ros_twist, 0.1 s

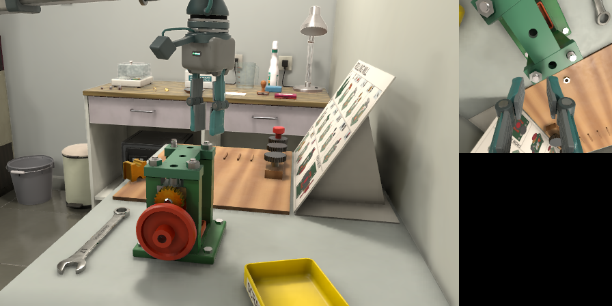R 805 97 188, 0 0 -100, -86 50 0, 27. Base. Camera 931 -569 336, -13 95 -28, 99 14 3

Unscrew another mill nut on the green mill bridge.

twist: {linear: {x: 0.000, y: 0.001, z: -0.063}, angular: {x: 0.00, y: 0.00, z: 0.00}}
gripper: {position: 0.027}
cmd_vel: {linear: {x: 0.000, y: 0.000}, angular: {z: 0.00}}
